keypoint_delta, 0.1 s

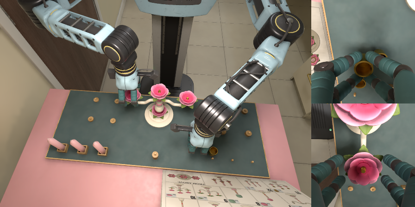R -85 538 335, 0 100 0, -5 0 -100, 58, tips 19 -37 131, 19 37 131, -19 37 131, -19 -37 131. L 130 607 185, 0 100 0, 12 0 99, 3, tips 19 11 131, 19 -9 131, -19 -8 131, -19 9 131. Base. Camera 696, -1 87 48, 100 1 0

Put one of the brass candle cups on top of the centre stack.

R498479500499501505499501496t500499500i500500500m500500500r500499500 L481455538495499496503499504t500499500i500503499m500503499r500498499 B500500500
